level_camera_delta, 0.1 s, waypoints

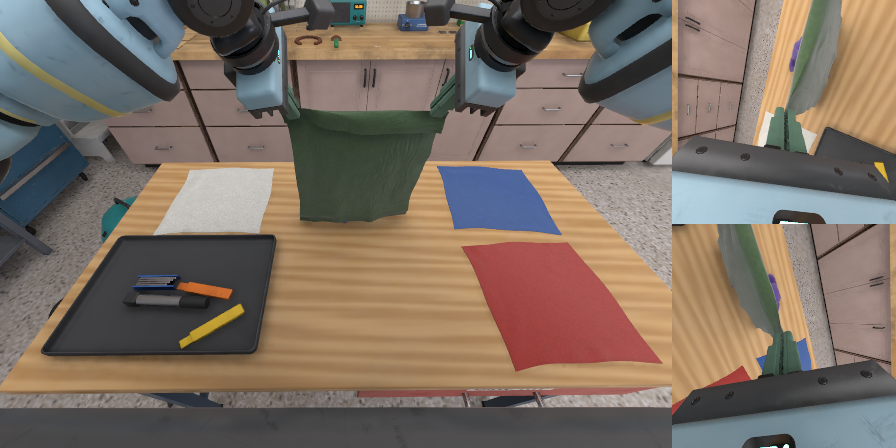R 165 187 414, -17 81 56, 7 -55 83, 2. L -72 190 414, 19 81 55, 4 55 -83, 3. Base. Head 0 49. Camera 1357, 0 75 66, 100 0 0

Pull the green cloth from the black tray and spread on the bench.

R500520490499500500498 L500520480500500500503 B500500500
